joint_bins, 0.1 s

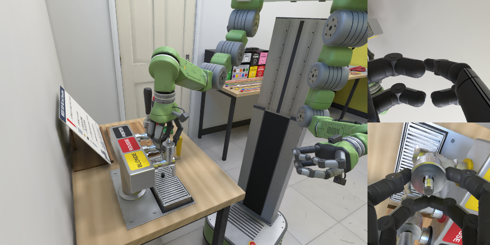R joints -11 44 9 60 119 149 127, 639 -87 240, 0 0 -100, 100 6 0, 34, tips 18 -25 146, 18 25 146, -18 5 140, -18 -5 140. L joints 40 -8 -6 124 93 -79 -151, 522 282 293, 92 -36 -16, 40 85 35, 0, tips 0 0 147, 18 -11 108, -18 -11 108, -18 11 108. Torso joints 834. Base. Camera 1010 351 605, -64 -62 -45, -71 70 4

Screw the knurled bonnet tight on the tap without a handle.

128 127 127 130 126 130 141 72 128 127 128 128 129 128 128 129 128 128 127 128 128 128 128 128 128 128 128 0 128 128 128 128 128 128 128 128 128 128 128 128 128 128 128 128
